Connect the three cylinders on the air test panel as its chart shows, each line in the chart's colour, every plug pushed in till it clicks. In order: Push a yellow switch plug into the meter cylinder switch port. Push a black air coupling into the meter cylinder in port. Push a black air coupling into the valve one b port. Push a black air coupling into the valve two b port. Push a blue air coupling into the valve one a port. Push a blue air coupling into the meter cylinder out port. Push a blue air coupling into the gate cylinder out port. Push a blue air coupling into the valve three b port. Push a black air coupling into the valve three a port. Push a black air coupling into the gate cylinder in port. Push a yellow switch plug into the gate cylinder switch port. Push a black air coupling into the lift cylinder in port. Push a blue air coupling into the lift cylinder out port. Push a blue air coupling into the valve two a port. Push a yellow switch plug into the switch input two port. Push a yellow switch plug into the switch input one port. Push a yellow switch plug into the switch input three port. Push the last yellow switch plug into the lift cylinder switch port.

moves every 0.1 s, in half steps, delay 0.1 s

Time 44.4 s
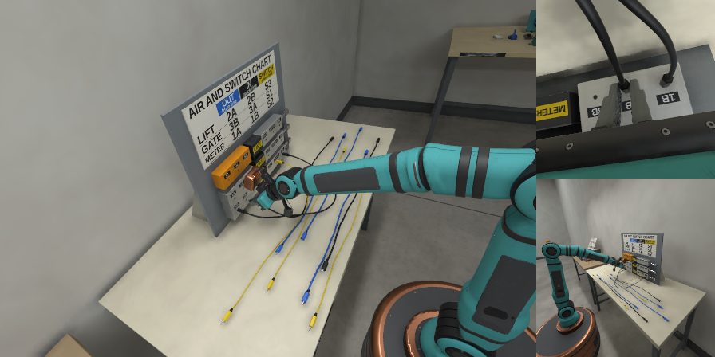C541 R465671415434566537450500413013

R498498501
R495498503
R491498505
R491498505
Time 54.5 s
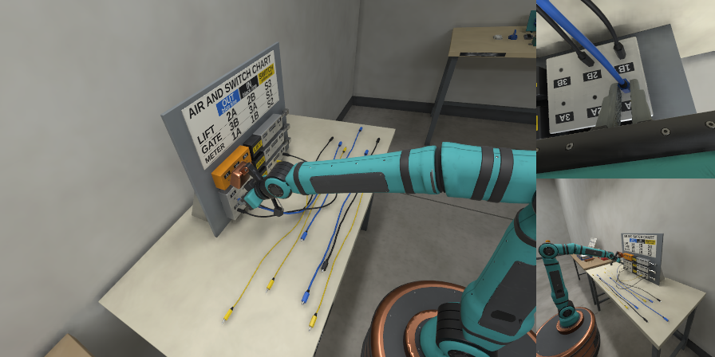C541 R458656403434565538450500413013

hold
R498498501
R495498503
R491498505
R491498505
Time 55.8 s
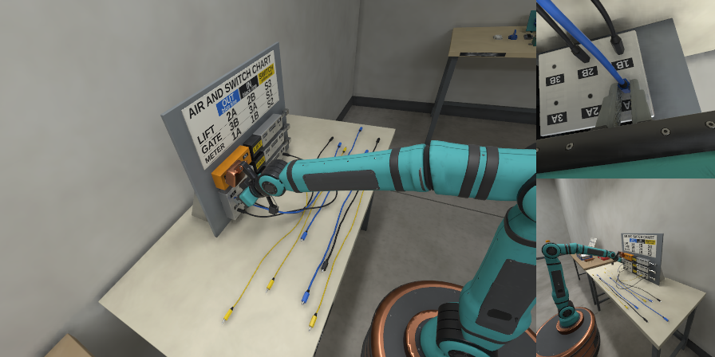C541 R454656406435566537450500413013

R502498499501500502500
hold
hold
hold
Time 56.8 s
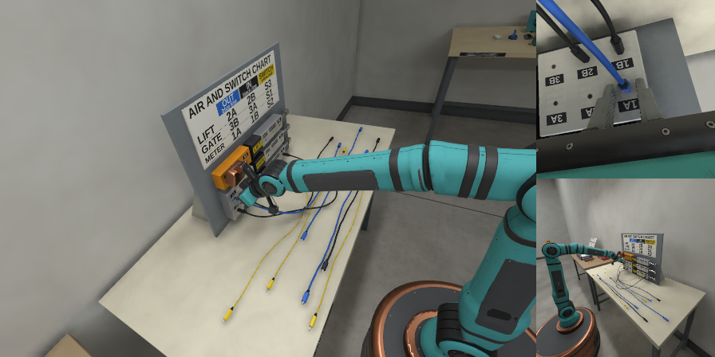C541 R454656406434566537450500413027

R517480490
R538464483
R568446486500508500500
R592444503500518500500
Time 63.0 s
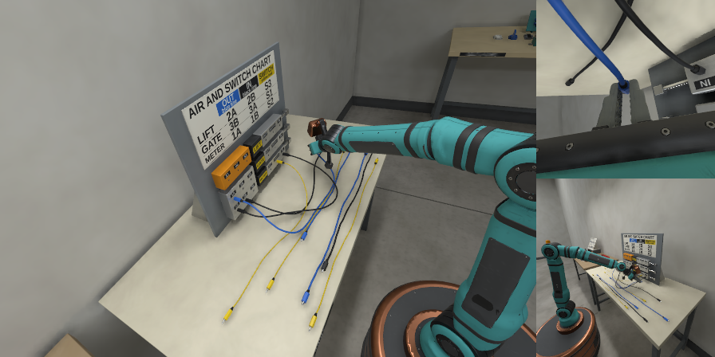C541 R531666481473565571407500464012

R431490433499454502500
R431494433499456502500
R431494432499456502500
R424496424500450500500
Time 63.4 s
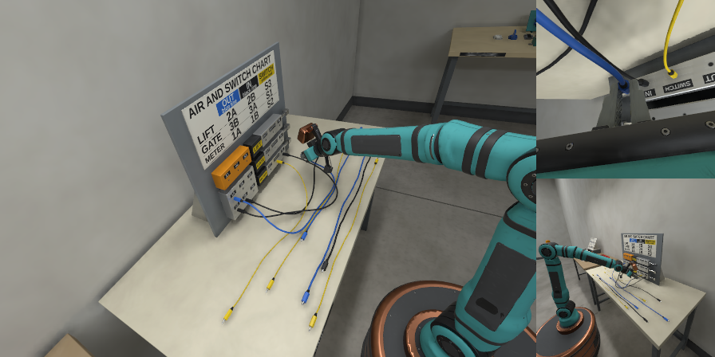C541 R518665469455566560420500440012

R416498416500444500500
R409510430499448501500
R405524455498458501500
R410530489498474501500
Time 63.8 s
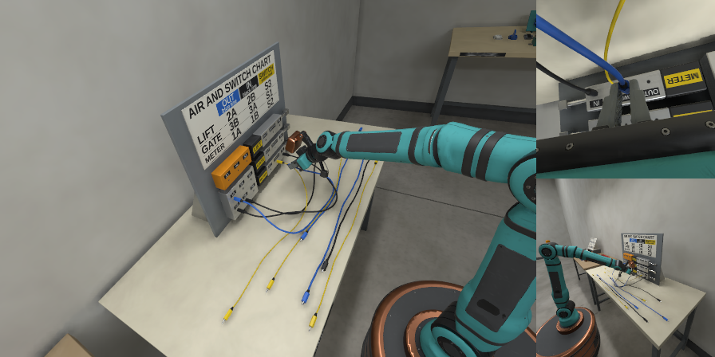C541 R503666456438566543443501418012

R424524511
R449512516
hold
hold
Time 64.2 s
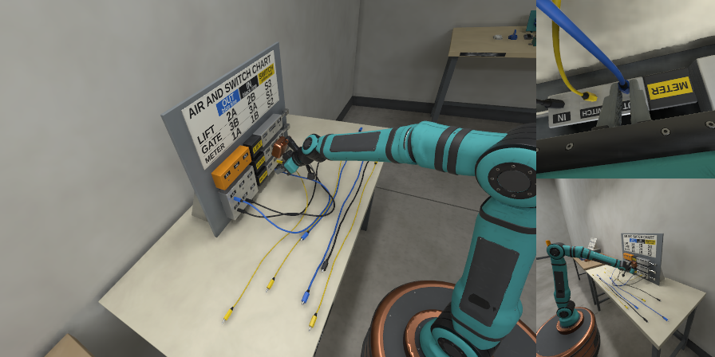C541 R490671458435566538450500413012

hold
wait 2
R498498501
R494498501
R490498503
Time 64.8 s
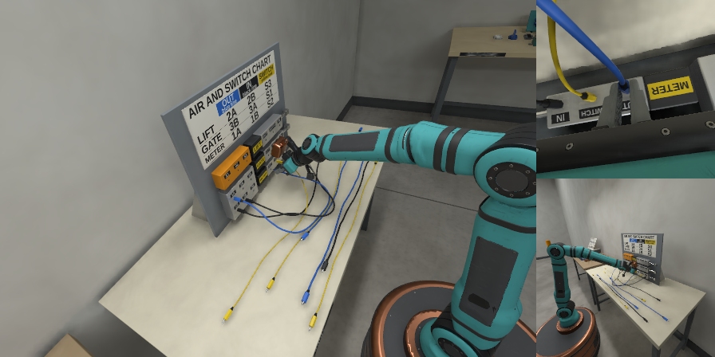C541 R489671458435566538450500413012

R490498503
R490496503
R489496504
R489496504
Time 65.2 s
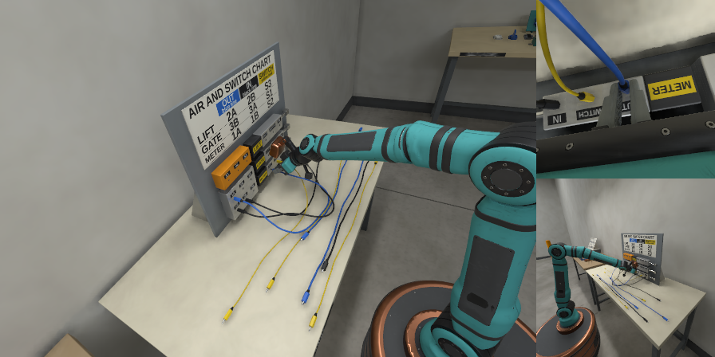C541 R487671459435566538450500413012

R490496506
R488496507
R486496508501500502500
R486498508
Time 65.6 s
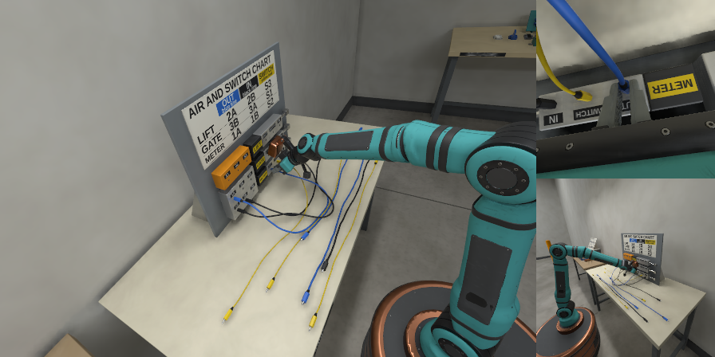C541 R486671459435567537450500413012

hold
hold
R497496502
R500496500501500502514
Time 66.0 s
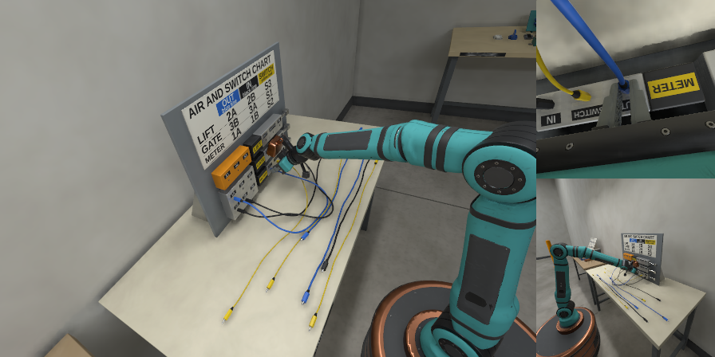C541 R485671460435566537450500413012

R501496497501500502510
R501498497
hold
R504494495
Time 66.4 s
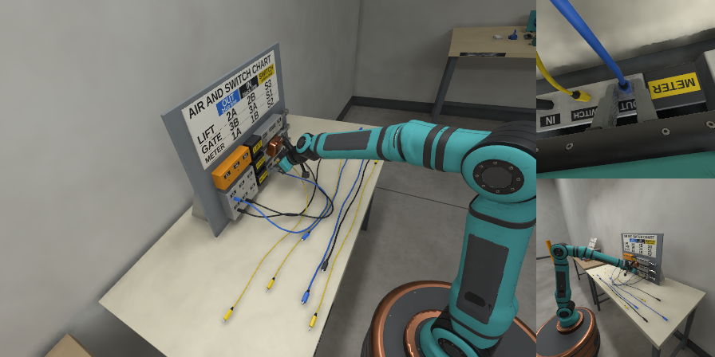C541 R485671460435566537451499413022

R518480487
R538464478500502500500
R569448475500508500500
R596444479502518499500
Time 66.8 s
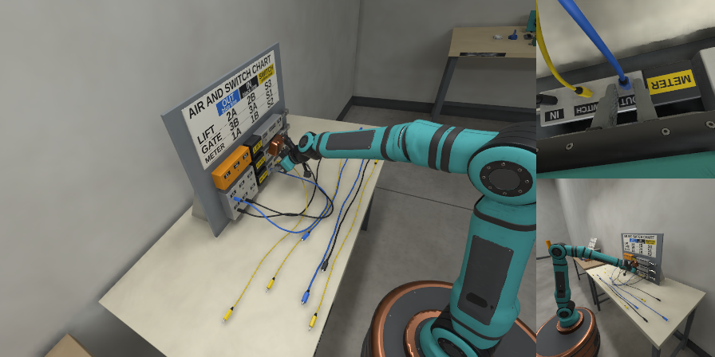C541 R488668459435566537450499413022

R616460499502536499500
R623484519500548500500
R617504532500554500500
R608510534500552500500
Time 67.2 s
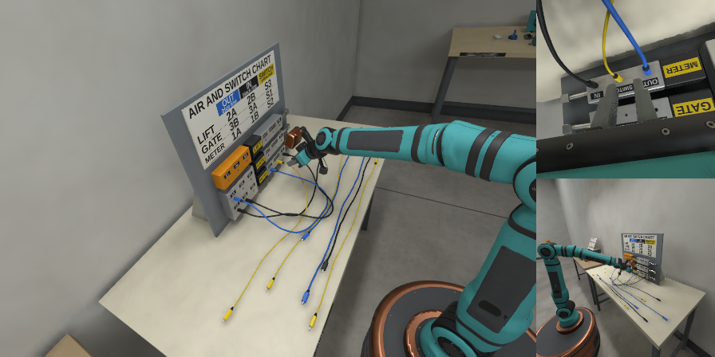C541 R507661458443566549435500424022

R599508533501550499500
R598508532501548498500
R597510532501548498500
R603510531501548498500
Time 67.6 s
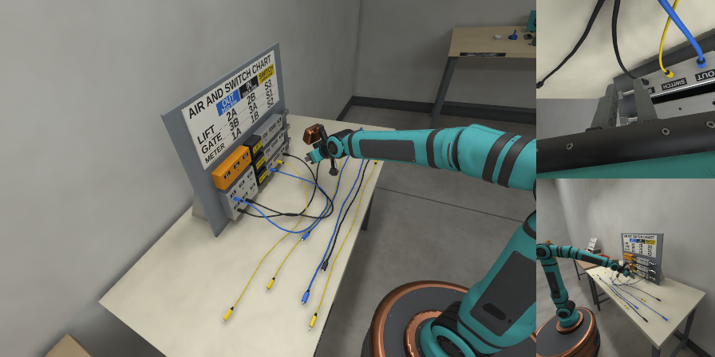C541 R526663464461566564414499449022

R607510532501552498500
R614510534501556498500
R621512535503560499500
R629512537502562498500
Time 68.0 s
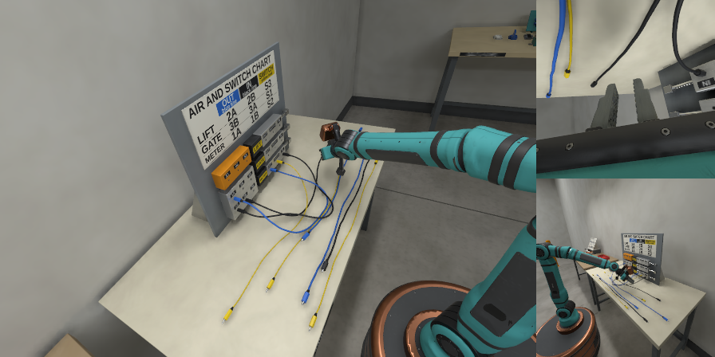C541 R546666470483566573402499478022

R631512535502562498500
R629512534500562498500
R626512532500562498500
R616512527500558498500
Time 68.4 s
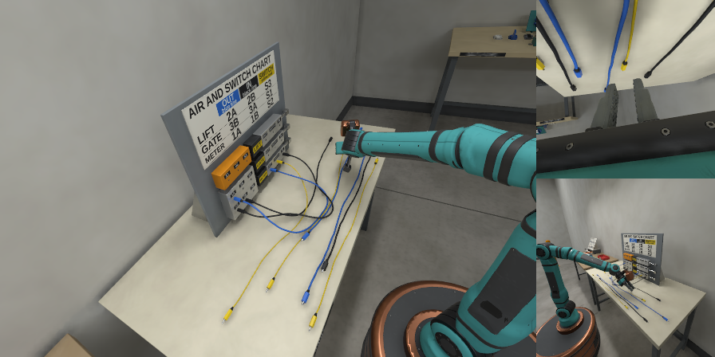C541 R569668477512566574401499516022

R594508520501548498500
R567504514501534497500
R536502506
hold
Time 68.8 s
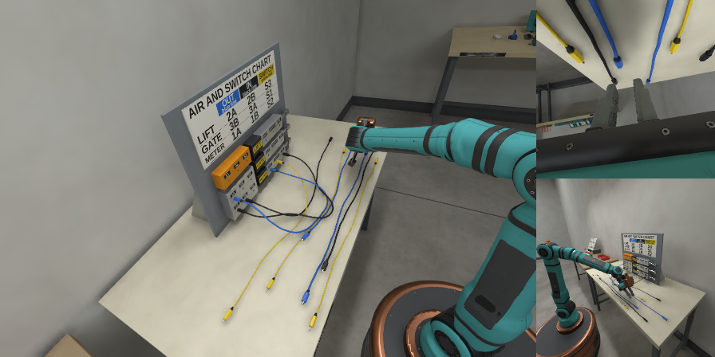C541 R587671481534566567411499546022

R504498498500502500500
hold
hold
R507508512
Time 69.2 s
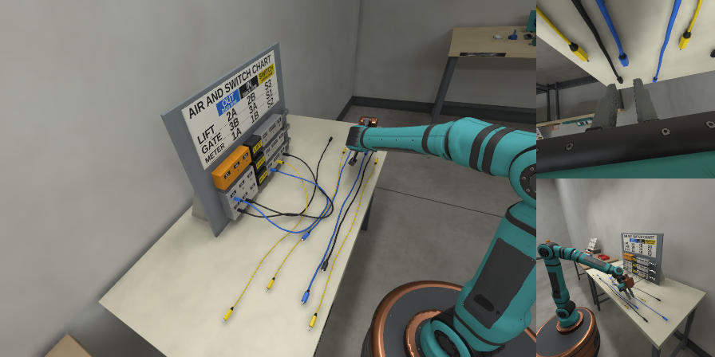C541 R589671482536566566412500548022

R514522529
R520536541
R522540545
R518536533
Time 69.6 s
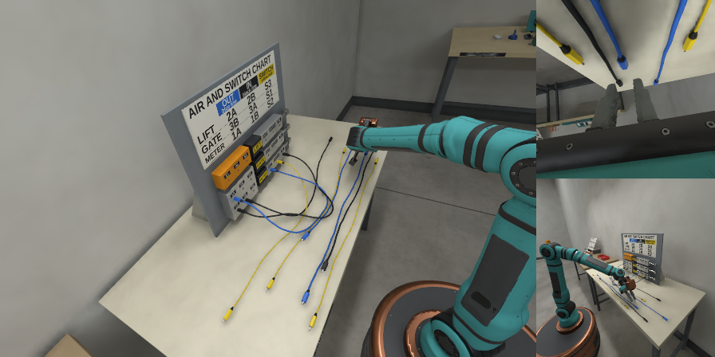C541 R591675486536566566412500548022

R511532519
R504524507
R504520503
R504520503
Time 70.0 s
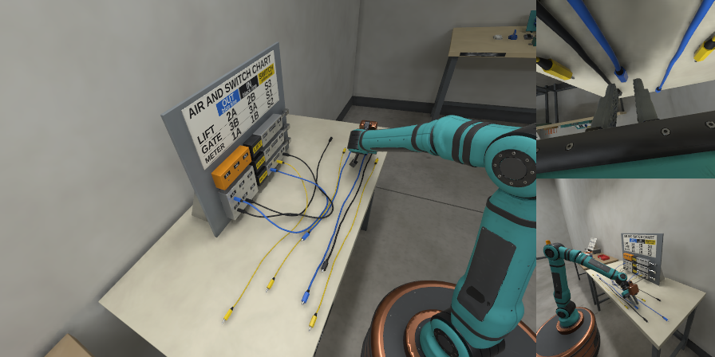C541 R593682491536566566412500548022

R503518501
R502512499
hold
hold
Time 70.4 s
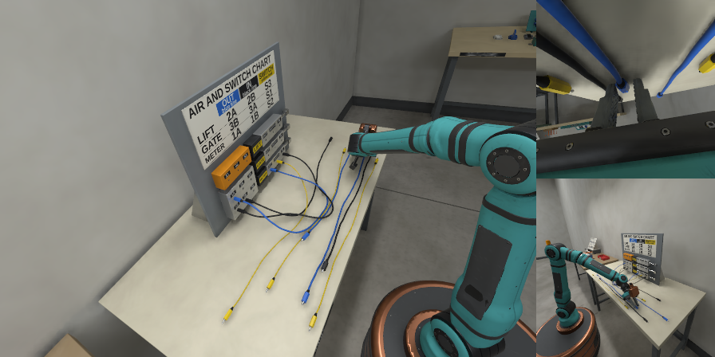C541 R593685492536566566412500548022

R501498497500500500478
hold
hold
hold
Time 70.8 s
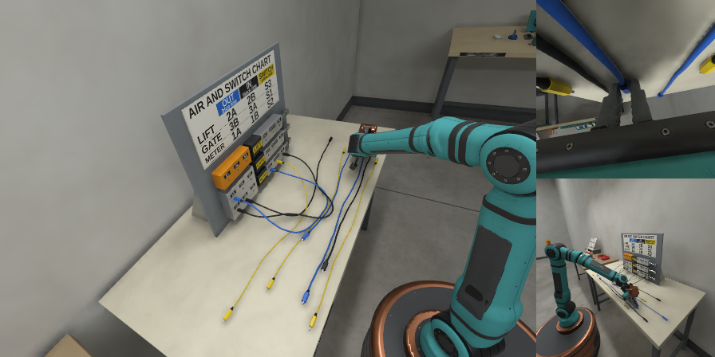C541 R594685492536566566412500548014

R501494497
R498474496
R493450495500496500500
R467426486500484500500
R438420474500470500500
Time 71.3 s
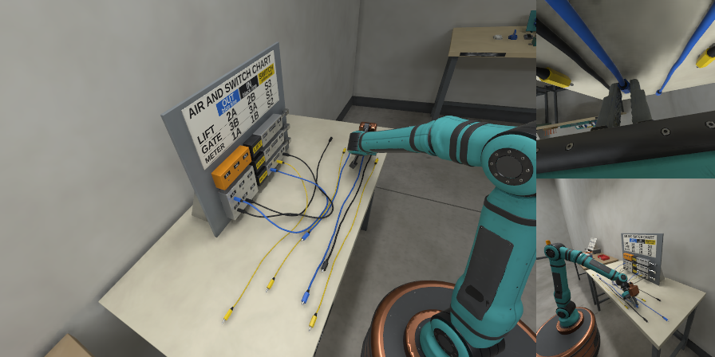C541 R593682492536566566412500548013

R408430464501456502500
R389448455501446502500
R379462452501442502500
R375466449500440502500
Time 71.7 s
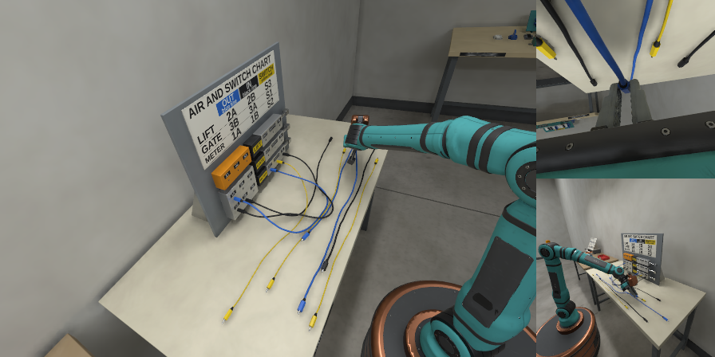C541 R578669486519566573403500525013

R376466447500440502500
R376466446500440502500
R380466446500440502500
R383468449500442502500
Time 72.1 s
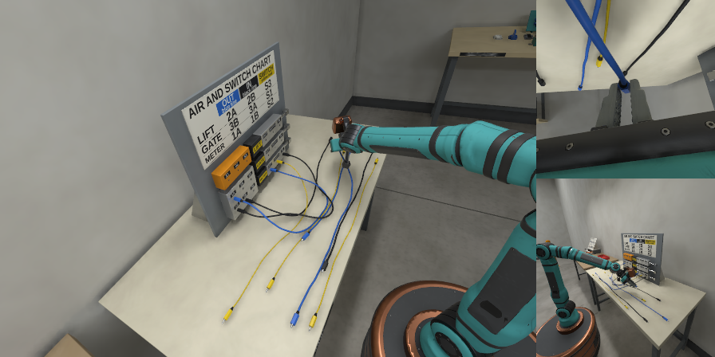C541 R555663477491566575401501488013

R388470449500444502500
R391470448499446502500
R388470447499446502500
R383468444499442502500
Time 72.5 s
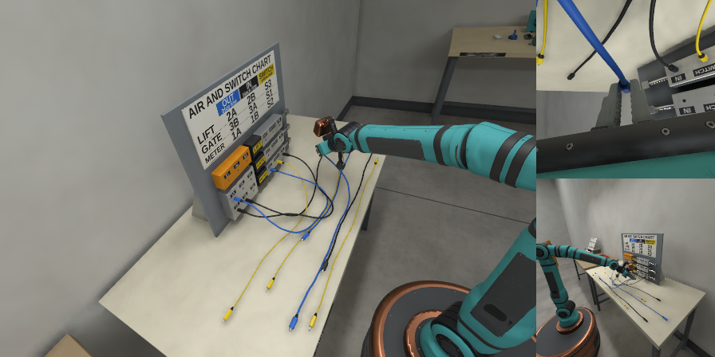C541 R534658467466566567411501454013

R378468442499440502500
R377466444499440502500
R378472455500448503500
R385484477500458503500
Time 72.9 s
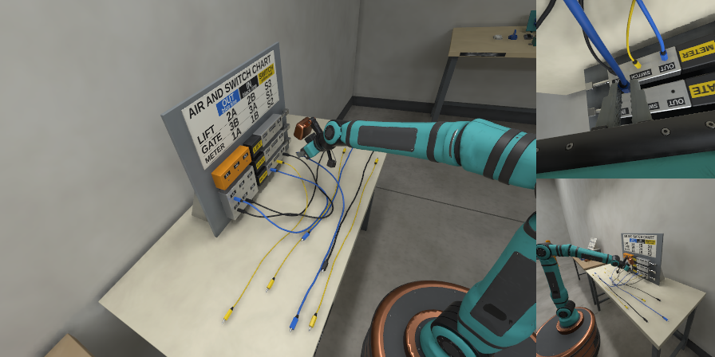C541 R512653458444566550433501426013

R400496498500472503500
R421504514
R447504516498494501500
R474502511
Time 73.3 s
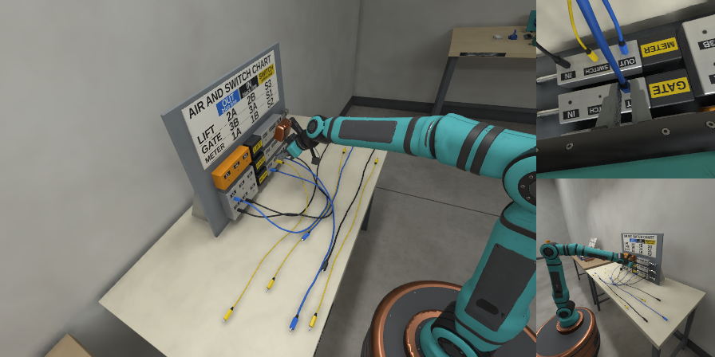C541 R493651456435566538449500414013

R492498502
hold
hold
hold
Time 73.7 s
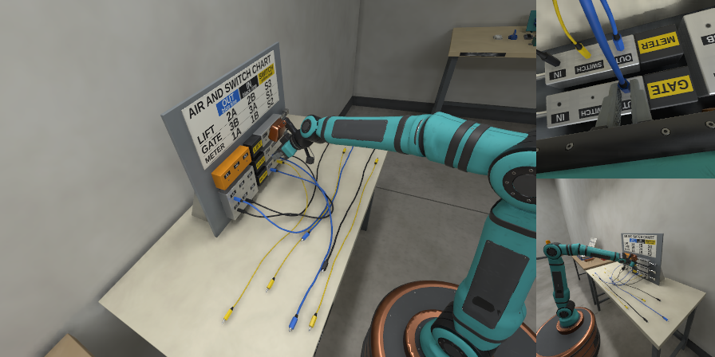C541 R489652458435566537450500413013

R500498500
R497498502
R493498504
R490498503
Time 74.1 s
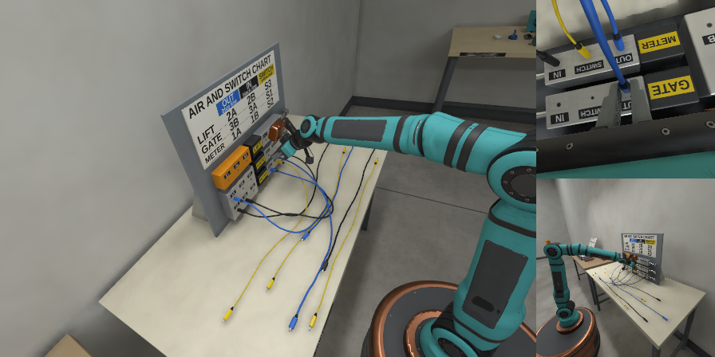C541 R489652458435566537450500413013

R490496503
R490496503
R490496503
R489496504
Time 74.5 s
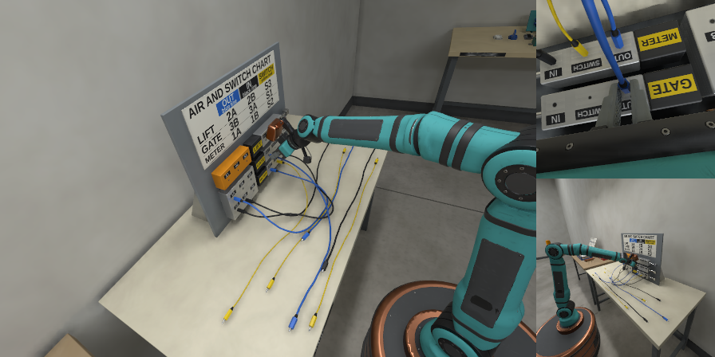C541 R487652459435566537450499413013

R487496505
R486496508
R486496508
hold
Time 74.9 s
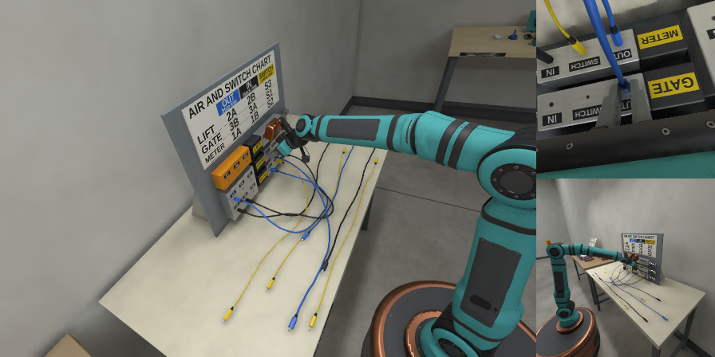C541 R485652460435567537451499413013

hold
R497496502
R500498500504500502514
R502498499504500502508
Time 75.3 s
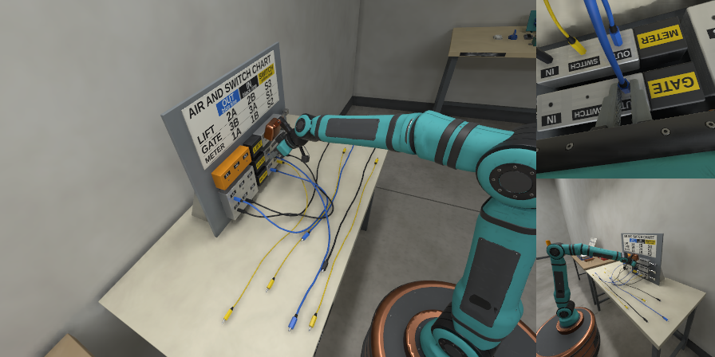C541 R485652460435567536450499413013

hold
hold
R504492495
R518480487
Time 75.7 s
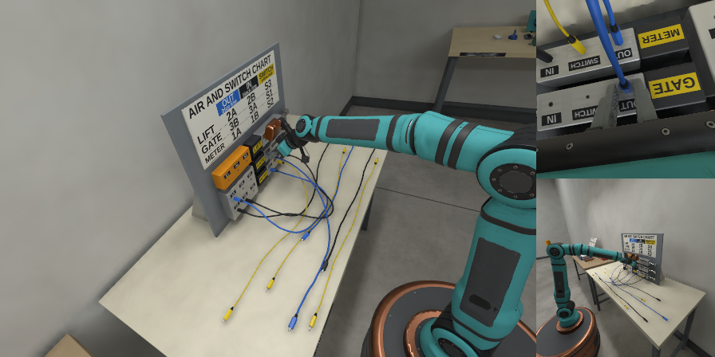C541 R485652460435566537450500413021

R534464474
R553448447500494500500
R560446420500484500500
R549466390500468500500
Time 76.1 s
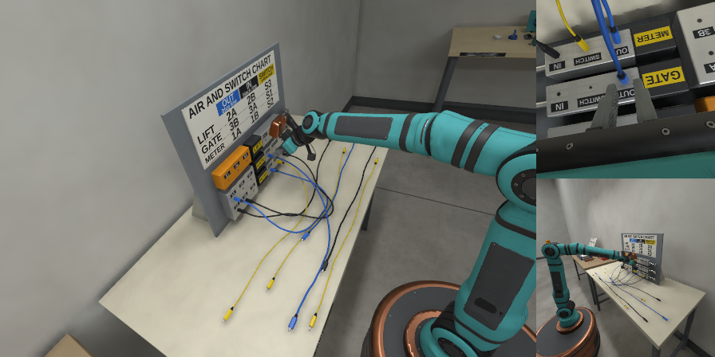C541 R492646454434566536452500412021

R532490371500456500500
R516510357500448500500
R510518352500444500500
R509520350498442501500
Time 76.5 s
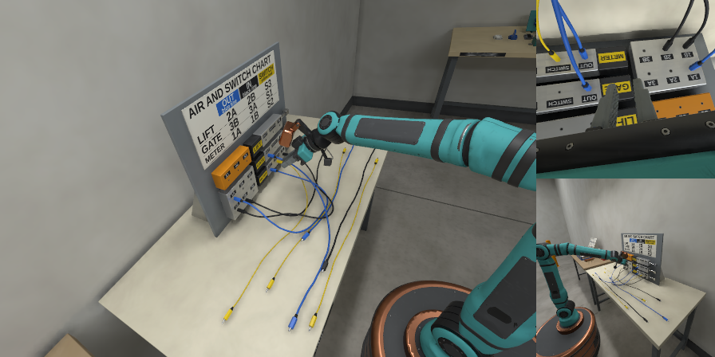C541 R498644430426565517478501402021

R510522350498442500500
R511522350498442500500
R513520350498442500500
R514522351498442500500
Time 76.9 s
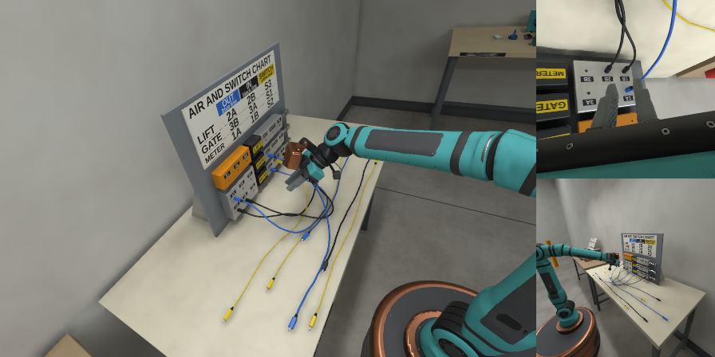C541 R499649403425565490514501401021

R516522350498442500500
R515522350498442499500
R518522353498442499500
R518522353498442499500
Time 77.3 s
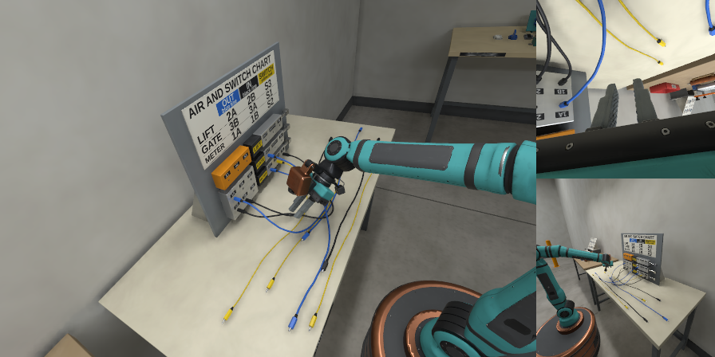C541 R502653376433565464548501412021

R518522354498442499500
R520520355498442499500
R519520364499444499500
R516516386499454499500
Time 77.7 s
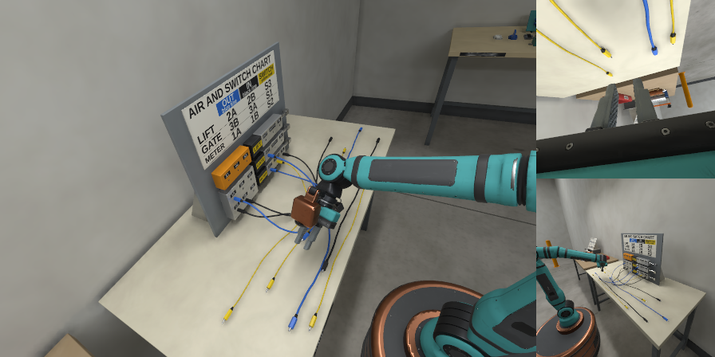C541 R505657349451566443576501435021

R513512413499464498500
R510506447497478499500
hold
hold
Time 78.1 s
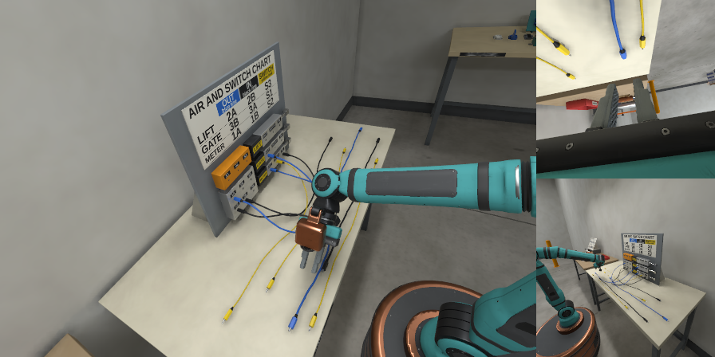C541 R507659335463566434587500451021

hold
R490512482
R476528461500502500500
R462546434
